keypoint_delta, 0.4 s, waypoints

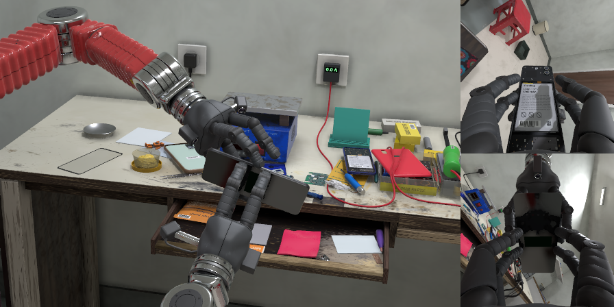R 39 453 994, 31 -40 86, 14 -88 -46, 51, tips 18 -31 147, 18 37 147, -18 36 147, -18 -34 147. L 55 437 1025, 68 44 -59, 15 -87 -47, 56, tips 18 37 147, 18 -35 146, -18 -42 147, -18 41 147. Camera 712, 1 37 93, 100 -3 0

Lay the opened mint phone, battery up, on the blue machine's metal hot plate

R500499500500496497499504501t500490499i500503499m500504499r500494499 L500500500501496498499504502t500500499i500498500m500516498r500486499
